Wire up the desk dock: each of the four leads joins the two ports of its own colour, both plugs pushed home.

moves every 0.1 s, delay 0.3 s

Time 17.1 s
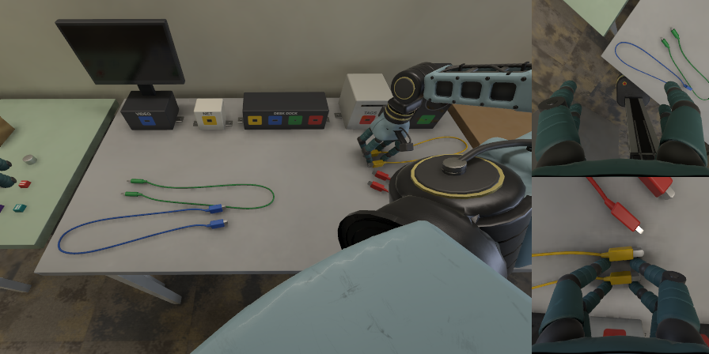C555 R576626357500600501401500488024t519480631i519520631m481520631r481480631e605536295 L396565286500600500577500564112t519566631i519434631m481434631r481566631e389522211 E460555

hold
hold
hold
R500495501
R500489502500498500500
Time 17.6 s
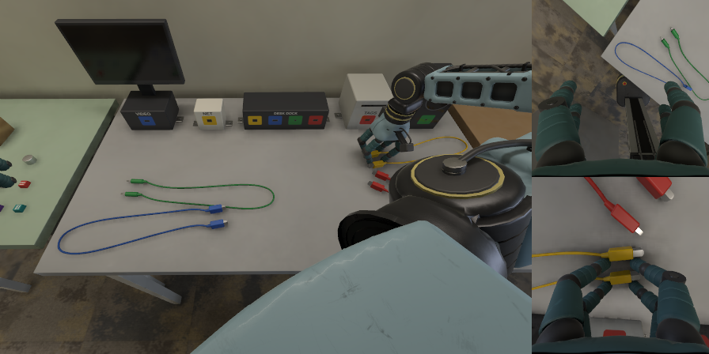C555 R576626357500600500401500488024t519480631i519520631m481520631r481480631e605536295 L396565286500600500577500564112t519566631i519434631m481434631r481566631e389522211 E460555

R501479502500492501500
R502471501500484503500
R503468500499474504500
R504468500498467505500
R505471500497462505500
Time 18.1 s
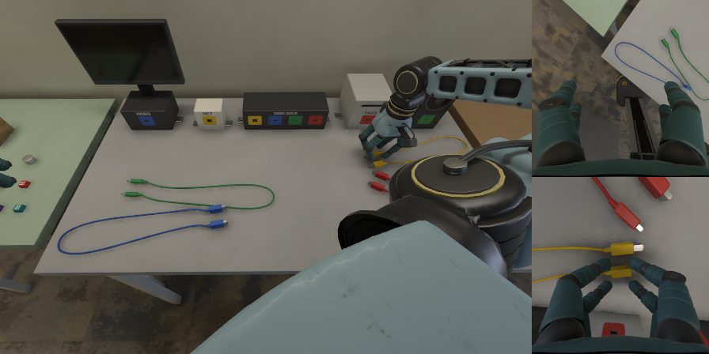C555 R576623358499600500401499484024t519480631i519520631m481520631r481480631e605536294 L396565286500600500577500564112t519566631i519434631m481434631r481566631e390522211 E460555

R505474501497459505500
R505479502496458505500
R504483503496457505500
R504491504495456505500
R504499505494456504500
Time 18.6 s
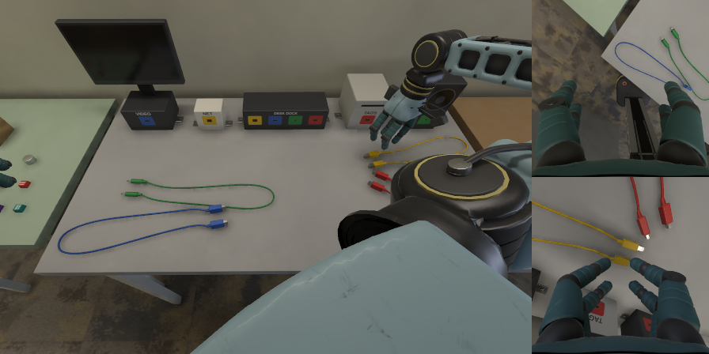C555 R578610358494600494424491436024t519480631i519520631m481520631r481480631e606535292 L396565286500600500577500564112t519566631i519434631m481434631r481566631e389522211 E460555

R504505506494456503500
R504509507494457502500
R504510507494459501500
R503510506495463500500
R502507504496472500500
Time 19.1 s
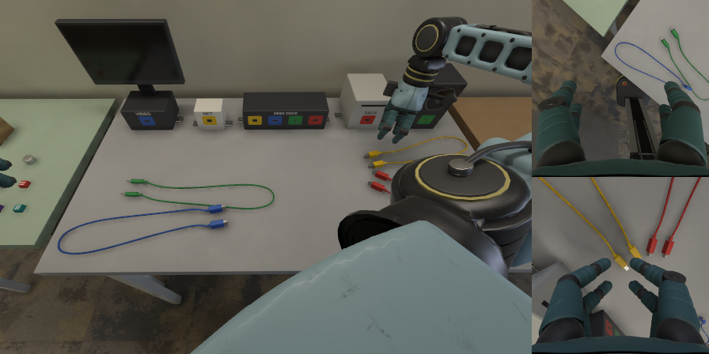C555 R579610361495598482474481405024t519480631i519520631m481520631r481480631e604538299 L396565286500600500577500564112t519566631i519434631m481434631r481566631e389522211 E460555

R501504502497481500500
R501502501
hold
hold
hold
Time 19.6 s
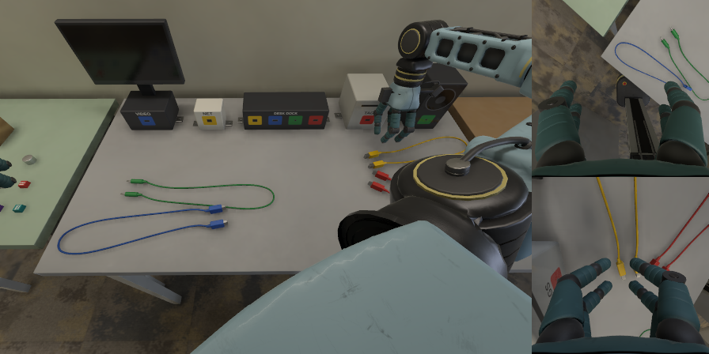C555 R581613363502597476509476403024t519480631i519520631m481520631r481480631e601541304 L396565286500600500577500564112t519566631i519434631m481434631r481566631e390522210 E460555

hold
R500491497
R500483495e503501495
R500482491
R500486488
R500492489
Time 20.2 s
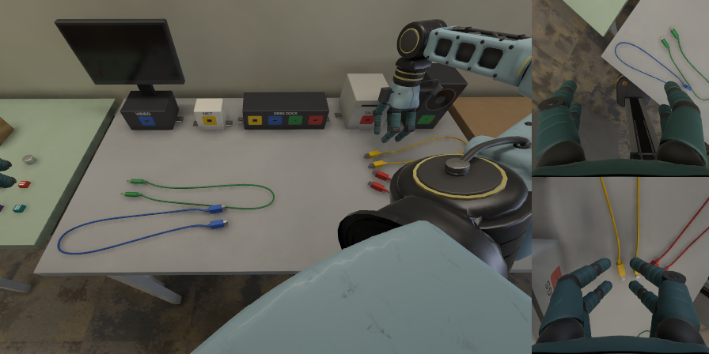C555 R581611362503597476511476404024t519480631i519520631m481520631r481480631e601541304 L396565286500600500577500564112t519566631i519434631m481434631r481566631e389522210 E460555

R500496492
R500498495
hold
hold
hold
